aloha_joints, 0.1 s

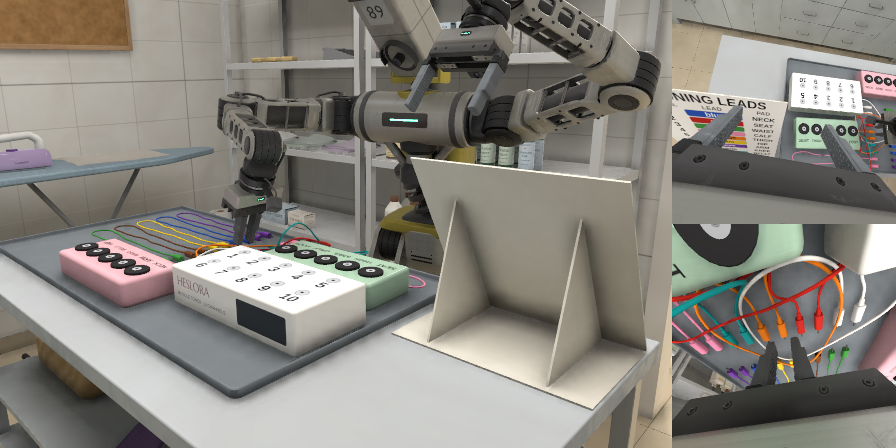R joints 94 22 -101 82 -93 102 -23, 484 -163 60, -6 -38 -92, 99 -15 0, 20. L joints 123 62 -87 99 -85 84 25, 503 283 339, 60 -16 -79, -25 -97 0, 110. Torso joints 372. Base. Camera 1294 659 388, -78 -57 -26, -58 81 -2
[2.140, 1.075, -1.523, 1.729, -1.486, 1.461, 0.440, 1.00, 1.649, 0.391, -1.763, 1.432, -1.625, 1.784, -0.401, 0.18, 0.372, 0.000, 0.000, 0.000]

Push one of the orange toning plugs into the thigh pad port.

[2.140, 1.074, -1.523, 1.730, -1.486, 1.461, 0.442, 1.00, 1.617, 0.312, -1.843, 1.370, -1.655, 1.784, -0.389, 0.18, 0.373, 0.000, 0.000, 0.000]
